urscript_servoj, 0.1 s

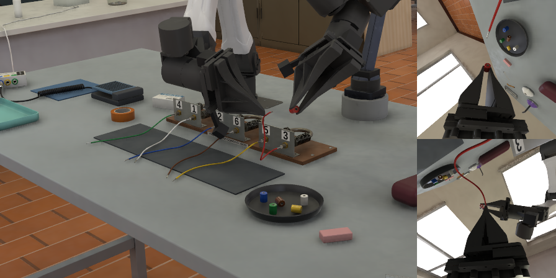R joints 24 25 118 -41 20 4, 402 27 934, -7 99 -7, -96 -5 27, 0. L joints 35 -8 124 16 127 80, 429 128 969, 83 16 -53, -53 54 -66, 11. Camera 1302 758 1293, -68 -65 -33, -68 73 -4
servoj([0.4165, 0.4381, 2.0566, -0.7079, 0.3530, 0.0702]) # right
rq_move(255) # right
servoj([0.6049, -0.1349, 2.1639, 0.2734, 2.2186, 1.3911]) # left
rq_move(218) # left

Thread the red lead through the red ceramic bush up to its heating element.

rq_move(228) # left
